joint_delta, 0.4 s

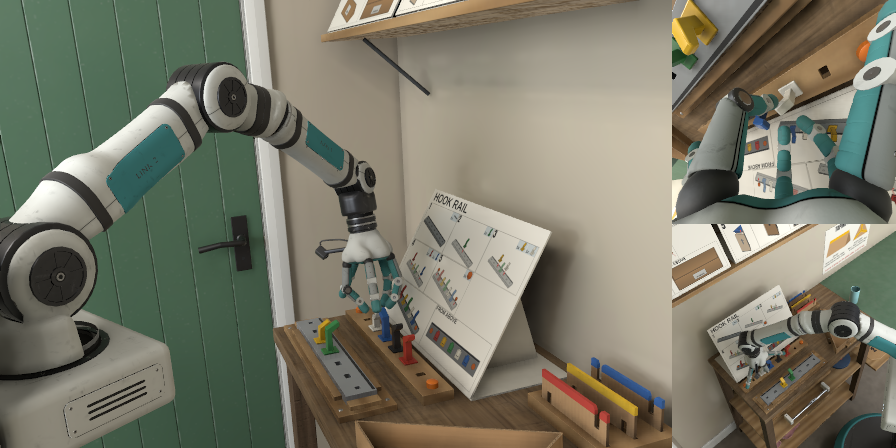R joints -6 55 69 -13 62 44, 713 18 75, -6 -21 -98, 86 -51 6, 34, tips 0 -25 147, 113 -37 129, 14 20 146, -14 20 147, -112 -36 129. Torso joints 774. Base. Camera -217 -756 548, 71 66 -24, 67 -74 -7

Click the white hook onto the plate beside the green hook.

R500502501500497502491t500506500i500500500m498497501r503496500l500500500
